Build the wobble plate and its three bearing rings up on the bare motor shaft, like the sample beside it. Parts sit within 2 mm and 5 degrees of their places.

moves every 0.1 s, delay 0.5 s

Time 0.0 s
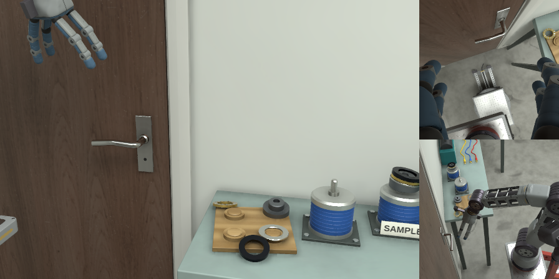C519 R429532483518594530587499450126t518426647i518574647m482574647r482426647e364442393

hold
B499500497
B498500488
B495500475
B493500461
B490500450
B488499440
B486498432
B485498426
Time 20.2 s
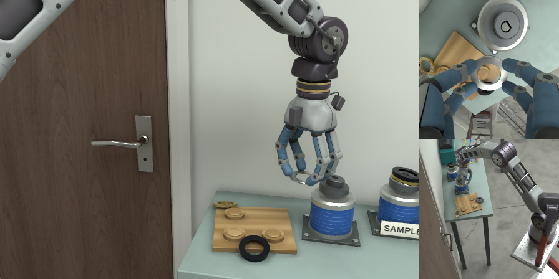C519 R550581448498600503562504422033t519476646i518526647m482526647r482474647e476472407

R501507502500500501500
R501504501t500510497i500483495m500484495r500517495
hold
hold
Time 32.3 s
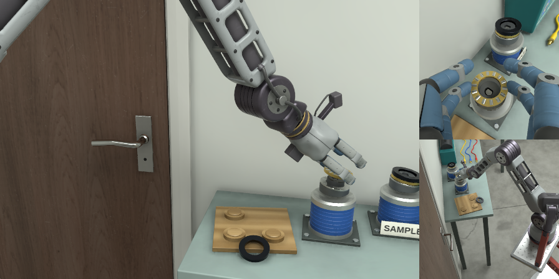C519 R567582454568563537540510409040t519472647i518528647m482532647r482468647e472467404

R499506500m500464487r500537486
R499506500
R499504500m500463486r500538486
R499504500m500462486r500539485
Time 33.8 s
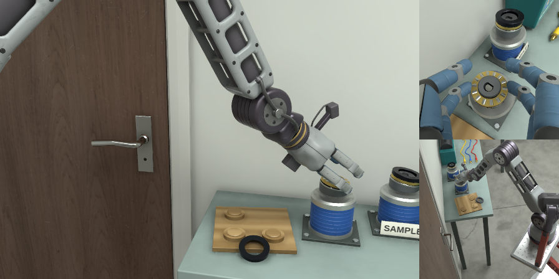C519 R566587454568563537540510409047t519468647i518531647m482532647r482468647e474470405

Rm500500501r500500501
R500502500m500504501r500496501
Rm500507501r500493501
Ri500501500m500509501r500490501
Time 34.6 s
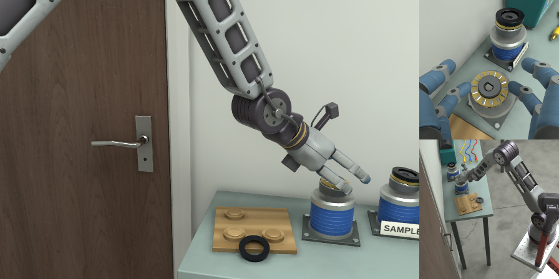C519 R566587454568563537540510409089t519447647i518552647m482535646r482465647e474470405

hold
R498490498499500500500t500507500i500497500m500496500r500503500
R495481495498501500500t500508500i500496500m500495500r500505500
R482480487495503505500i500496500m500495500r500505500
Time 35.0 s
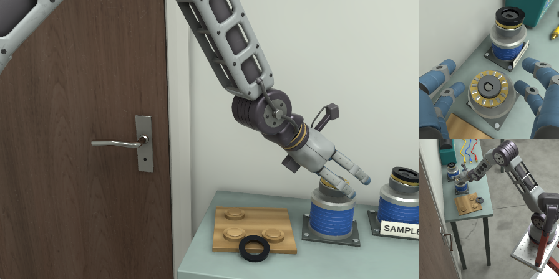C519 R566587454568564537540510409090t519447647i518553647m482548647r482453647e474470406

R468487479493504513500t500502500i500496500m500496500r500505500
R457497473492503519500i500496500m500497500
R453509471493502523500i500496500
R452519472493502526500i500496500m500495500r500505500
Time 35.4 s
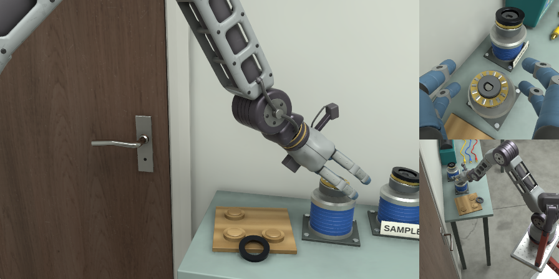C519 R566586454568564537540509409088t519448647i518552647m482552646r482448647e473469405

R453524472494503527500t500508500i500485499m500484499r500516499
R457529472496503527500t500501500i500499500m500501500r500499500
R460532474500503527500i500503500m500505500r500495500
R468532479507503524500
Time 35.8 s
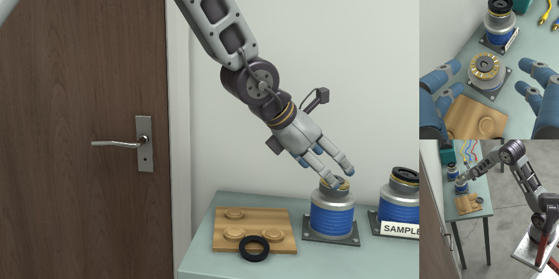C519 R554581446559576528535507407077t519454647i518547647m482546646r482454647e463460400

R477529485512504519500
R487523491511503512500m500501500
R493518495506502507500
R497510498
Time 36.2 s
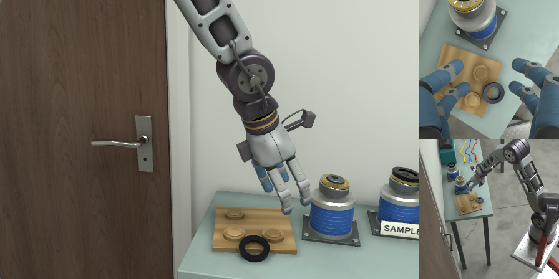C519 R532592433524595520527513405066t519458647i518540647m482539646r482461647e463458396

hold
hold
hold
R501507503t500502500i500498500m500498500r500502500
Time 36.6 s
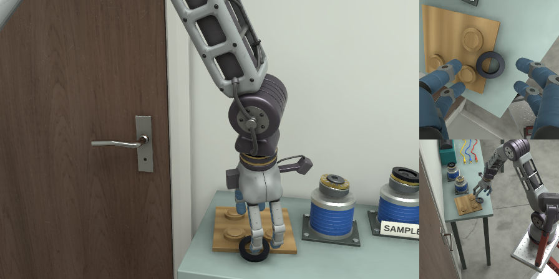C519 R523601428504595532518530407073t519455647i518545647m482545646r482455646e470462392

R501514506500500501500t500505500i500495500m500494500r500505500
R501518507t500508500i500492500m500491500r500509500
R501516507t500510500i500490500m500489500r500511500
R501512505t500511500i500488500m500489500r500512500
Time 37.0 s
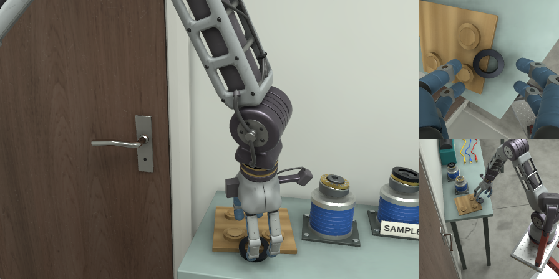C519 R522604428502594533517532407073t519455647i518545647m482545646r482455646e473464392

R500508503t500511500i500488500m500488500r500512500
R500504501t500511500i500488500m500488500r500512500
Rt500511500i500488500m500488500r500512500
Rt500503499i500496499m500496499r500504499
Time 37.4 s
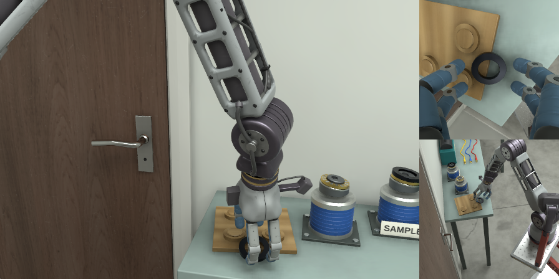C519 R522610430501594533517532407059t519463647i518538647m482537646r482463647e477468395

Rt500504498i500492497m500493497r500507497
hold
Rt500508498i500488497m500488497r500513497
Rt500509498i500487497m500487497r500515497
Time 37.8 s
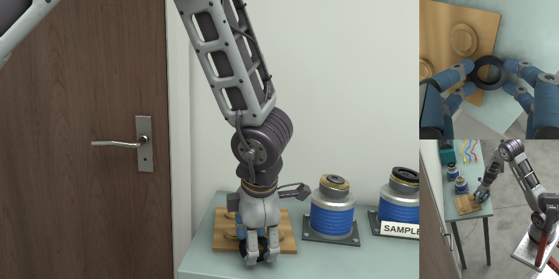C519 R522612431501594533517532407036t519475647i518526647m482526647r482474647e478470395

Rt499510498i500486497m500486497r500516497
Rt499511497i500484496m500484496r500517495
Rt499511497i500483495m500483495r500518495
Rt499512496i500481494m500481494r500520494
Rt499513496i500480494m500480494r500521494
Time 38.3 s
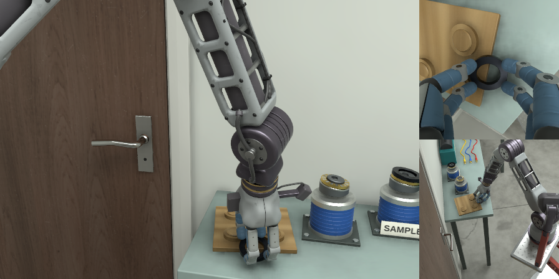C519 R522612431501594533517533407032t519477647i518525647m482525647r482474647e478470395

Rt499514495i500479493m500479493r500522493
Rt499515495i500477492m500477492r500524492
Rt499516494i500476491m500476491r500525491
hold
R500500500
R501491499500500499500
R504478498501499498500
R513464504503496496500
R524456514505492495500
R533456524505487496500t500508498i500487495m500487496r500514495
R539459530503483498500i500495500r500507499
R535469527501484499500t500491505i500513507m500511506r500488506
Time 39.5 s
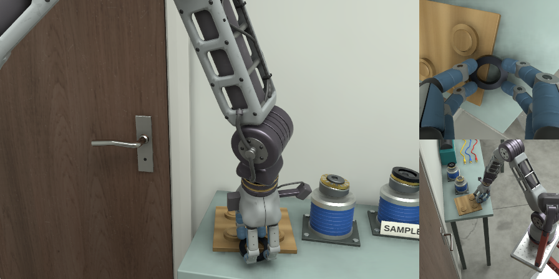C519 R523611431502594533517533407032t519477647i518525647m482525647r482474647e477469395

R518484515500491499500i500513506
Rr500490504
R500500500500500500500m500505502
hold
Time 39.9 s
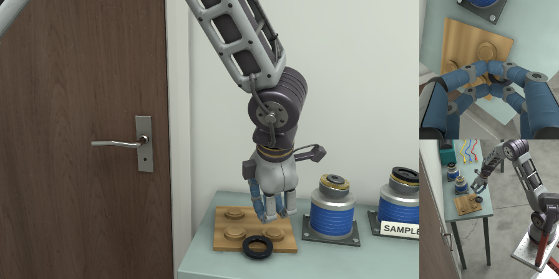C519 R531595436503592539529536411000t518491642i518504640m482506640r482494640e472464393

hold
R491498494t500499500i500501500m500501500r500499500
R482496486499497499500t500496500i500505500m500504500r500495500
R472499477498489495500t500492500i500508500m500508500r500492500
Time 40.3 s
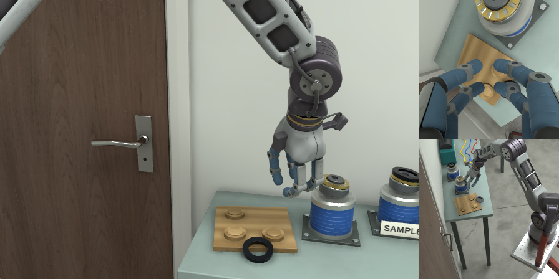C519 R540587443498592539542536417016t518483646i518515646m482516646r482484646e474466395

R469507473496480490500t500490500i500511500m500510500r500490500
R471517474495473486500t500489500i500511500m500511500r500489500
R479525480494469485500t500489500i500512500m500512500r500488500
R487531486494471487500t500489500i500512500m500512500r500488500
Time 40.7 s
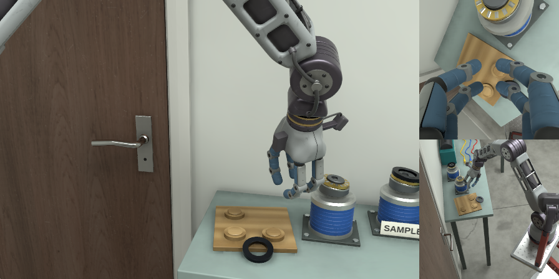C519 R538586442498592539542536417019t518482647i518517646m482518647r482483647e472464393

R492532491495477491500t500489500i500512500m500512500r500488500
R496528495496486496500t500490500i500511500m500511500r500489500
R498521497498493500500i500507500
R499511499
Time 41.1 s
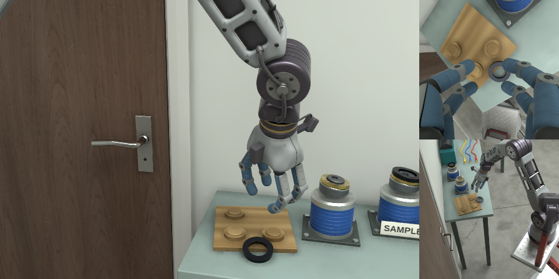C519 R527590431501594534570523432043t518470647i518529646m482529647r482471647e467459391

hold
hold
hold
R501507504499500500500t500502500i500498500m500498500r500502500
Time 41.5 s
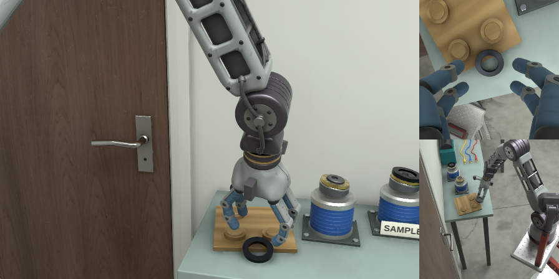C519 R524602428502596529588512454070t518457647i518543647m482542647r482458647e472464393

R502514507499500501500t500505500i500495500m500495500r500505500
R502518508499500501500t500509500i500491500m500492500r500509500
R502516506t500510500i500489500m500489500r500511500
R501513505t500511500i500488500m500488500r500511500
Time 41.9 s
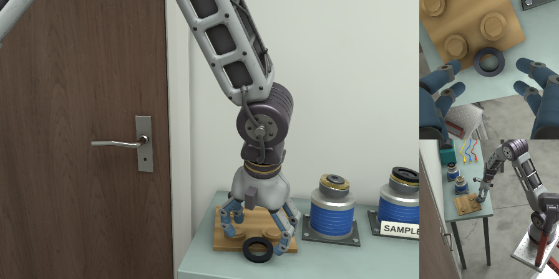C519 R523604428501596529588512455074t518455647i518545646m482545647r482455647e473464393

R500509503t500511500i500488500m500488500r500512500
Rt500511500i500488500m500488500r500512500
R500501500t500511500i500488500m500488500r500512500
Rt500503499i500496499m500495499r500504499
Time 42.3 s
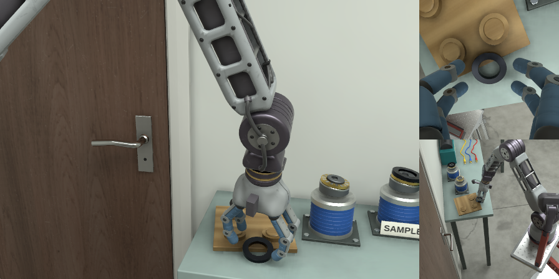C519 R524610430501596527588512455058t518463647i518537647m482538647r482463647e477469396

Rt500504498i500493497m500492497r500507497
Rt500503498i500493497m500492497r500508497
Rt500504498i500491497m500491497r500510497
Rt500505498i500490497m500490497r500512497
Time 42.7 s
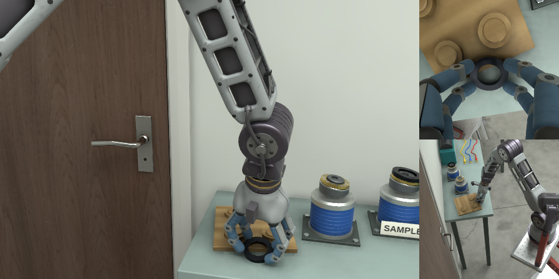C519 R524612431501596527588512455035t518475647i518525647m482526647r482474647e478470397

Rt500506498i500489496m500488496r500513496
Rt500507498i500487496m500487496r500515496
Rt500508497i500486495m500485495r500516495
Rt500509498i500484495m500484495r500517495
Rt500510497i500483494m500483494r500519494
Rt500511497i500482494m500481494r500520494
Ri500480493m500480493r500521493
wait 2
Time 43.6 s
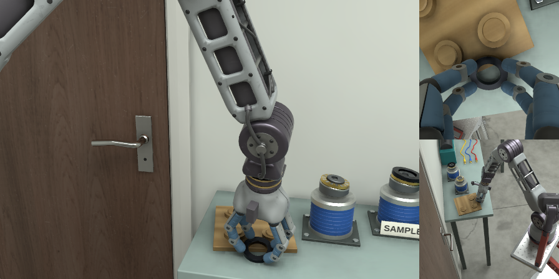C519 R524612431501596528588512455032t519477646i518525646m482525646r482473647e478470397

R500490498500500499500
R502478497501501498500
R508464499503501497500
R516457505504500497500
R524455513504499498500
R530459521503498501500
R536466526501496503500
R539471529499496505500
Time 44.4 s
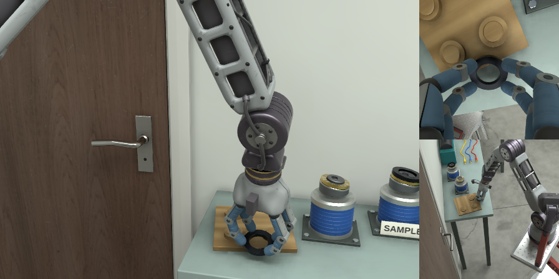C519 R525607430503596529588511454032t519477646i518525646m482525646r482473647e475467396

R542476530496496506500
R543479530493496507500
R543484525489498507500
R542489521486500506500
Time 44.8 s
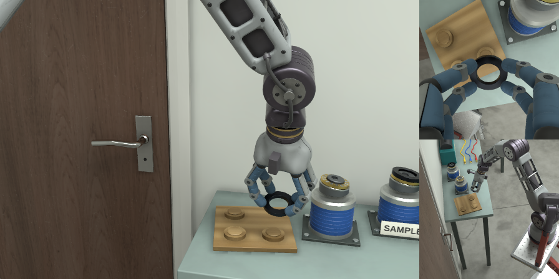C519 R537587438502594533589513457032t519477646i518525646m482525646r482473647e471463394

R534496515485502505500
R525502510486503504500
R514507506490503502500
R507511503494502501500
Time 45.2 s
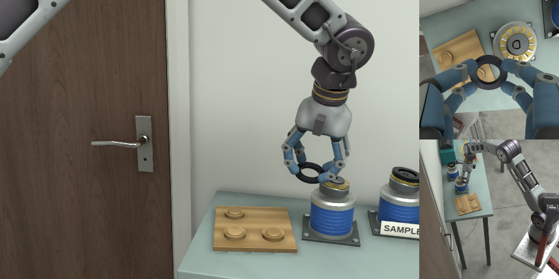C519 R555579449491597523590518460032t519477646i518525646m482525646r482473647e482476402

R502509501
hold
R500500500500500500500
hold
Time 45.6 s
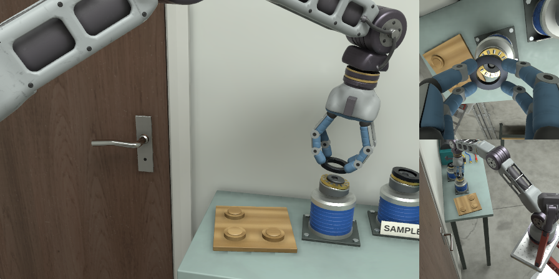C519 R566580453485599505587516454032t519477646i518525646m482525646r482473647e492494411

hold
hold
R499502500
R499504500
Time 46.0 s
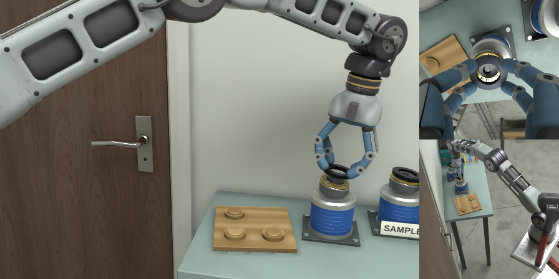C519 R566582453484599503587515453032t519477646i518525646m482525646r482473647e493497412

R499505500
R499506500
R499506500
R499506500
R499505501
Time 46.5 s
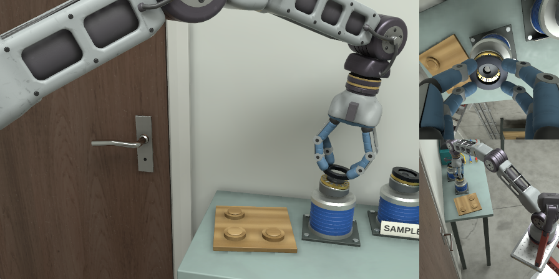C519 R566583453484599503587515453032t519477646i518525646m482525646r482473647e493497412

R499503501
hold
hold
Rt499510497i500482494m500482494r500519494
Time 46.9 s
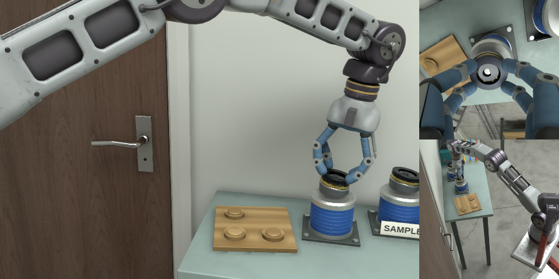C519 R565585453484599503587515453032t519477646i518525646m482525646r482473647e493497412

R500502500t499499499i500495498m500494498r500507498
Rt499484501i500512500m500512500r500489500
Rt499477501i500521500m500521500r500481500
Rt500477501i500522501m500524500r500478500
Rt500490500i500513500m500514500r500487500
Ri500505500m500505500r500495500
R500498500
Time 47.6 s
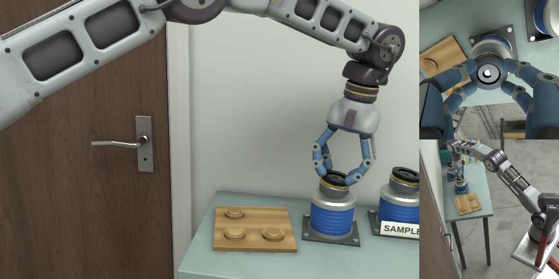C519 R565586453484599503587515453036t519474646i518525646m482525646r482473646e493497412

R501489499502500498500m500499500r500501500
R503478499505501496500r500501500
R502468498513503491500
R500465497521505485500
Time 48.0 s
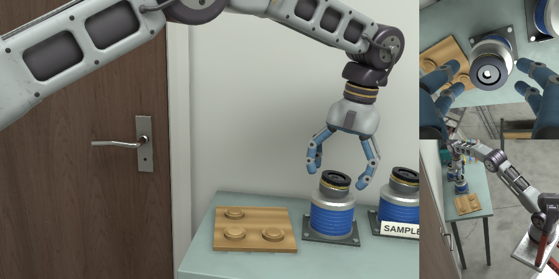C519 R565586454484599503587515453077t518453647i518546647m482547647r482454647e493497412

R491469493523508481500
R484480492521510480500
R477485489516511482500
R470485485509510485500
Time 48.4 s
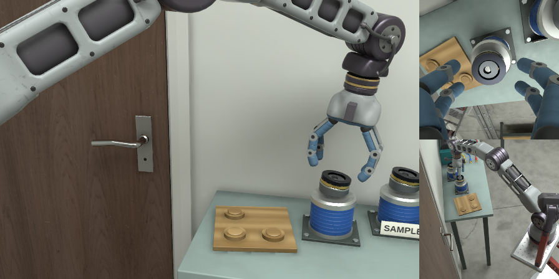C519 R566579454491599511587514453077t518454647i518546647m482546647r482454647e489489409

R470487485504507491500
R477491489501503496500
R488496493500501499500
R494498498
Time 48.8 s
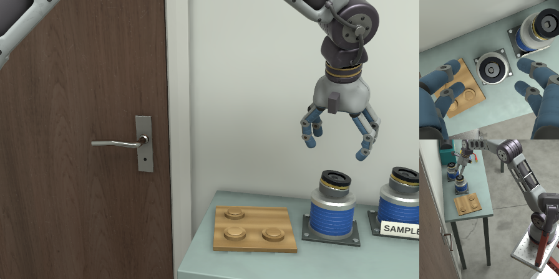C519 R563569452517591537584506446077t518454647i518546647m482546647r482454647e476470399

hold
hold
hold
hold
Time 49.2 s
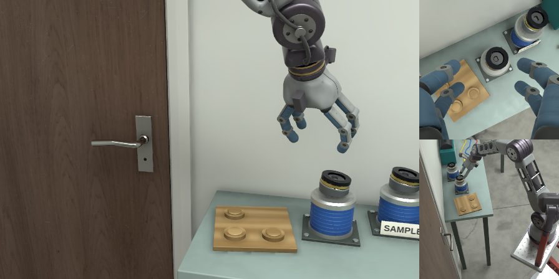C519 R553564447531586540579500439077t518454647i518546647m482546647r482454647e461456393

hold
hold
hold
hold
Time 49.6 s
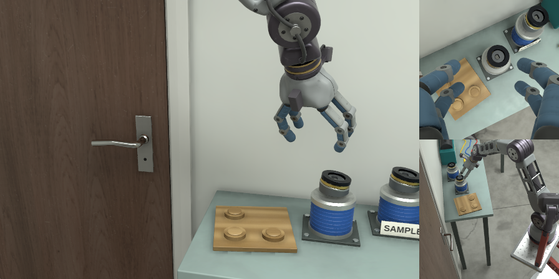C519 R552564447531587540579500439077t518454647i518546647m482546647r482454647e460455392

hold
hold
hold
hold
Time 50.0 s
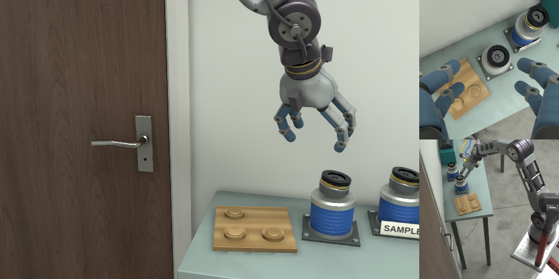C519 R552564447531587540579500439077t518454647i518546647m482546647r482454647e460455392

hold
hold
hold
hold
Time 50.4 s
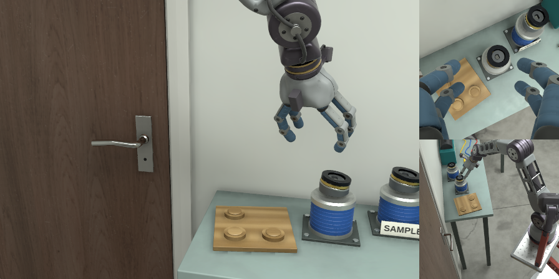C519 R552564447531587540579500439077t518454647i518546647m482546647r482454647e460455392

done
